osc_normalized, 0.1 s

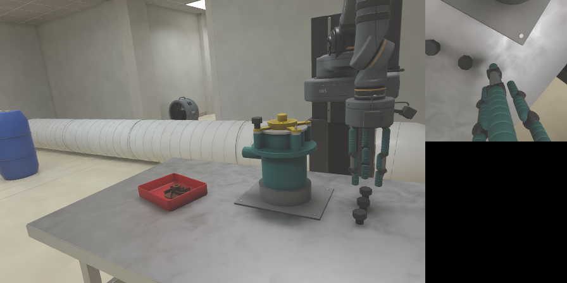R 455 139 816, -1 0 -100, -34 -94 1, 42. Camera 1204 192 1104, -81 -54 -23, -54 84 -9

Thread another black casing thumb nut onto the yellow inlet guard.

[0.000, 0.000, 0.000, 0.000, 0.000, 0.000, 0.34]
